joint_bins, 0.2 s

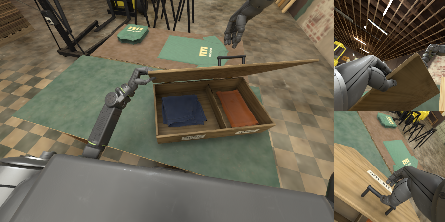R joints 131 31 -123 80 116 -69 25, 577 -163 462, -26 -7 -96, 93 25 -27, 33, tips 12 16 105, 18 62 106, 4 63 105, -11 63 102, -23 65 92. L joints 2 23 -4 114 123 -29 -30, 495 120 352, 25 -97 0, -74 -19 -65, 5, tips 13 -27 105, 18 -44 105, 3 -45 105, -10 -45 102, -23 -45 91. Torso joints 799. Base. Head 8 58. Camera 124 11 675, 52 7 -85, 14 -99 0

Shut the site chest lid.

128 129 127 131 127 129 129 105 128 128 128 128 128 128 128 128 128 128 128 128 128 128 128 128 128 128 128 128 128 128 0 128 128 128 128 128 128 128 128 128 128 128 128 128 128 128 128 128 128 128 128 128
